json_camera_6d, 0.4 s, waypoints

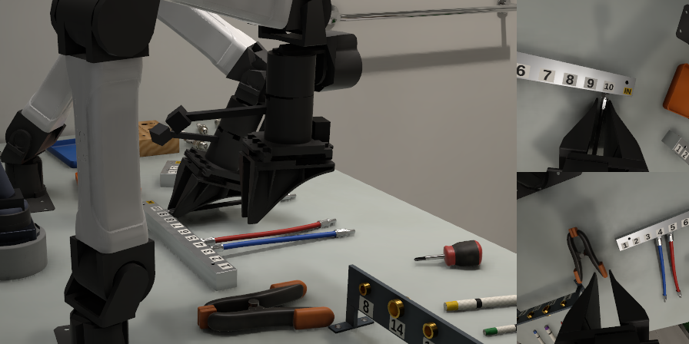R -10 48 1046, -4 96 29, -30 -29 91, 21. L -128 56 1338, -40 88 24, -46 -42 78, 17. Camera 1278, 2 -95 -30
{"right": {"position": [-0.010, 0.048, 1.046], "rotation": [-0.953, 0.055, -0.298, -0.301, -0.290, 0.909], "gripper": 0.021}, "left": {"position": [-0.128, 0.056, 1.338], "rotation": [-0.791, -0.207, -0.575, -0.458, -0.422, 0.782], "gripper": 0.017}}

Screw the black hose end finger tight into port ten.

{"right": {"position": [-0.010, 0.048, 1.046], "rotation": [-0.950, 0.051, -0.309, -0.310, -0.288, 0.906], "gripper": 0.021}, "left": {"position": [-0.130, 0.056, 1.339], "rotation": [-0.806, -0.227, -0.547, -0.464, -0.333, 0.821], "gripper": 0.000}}
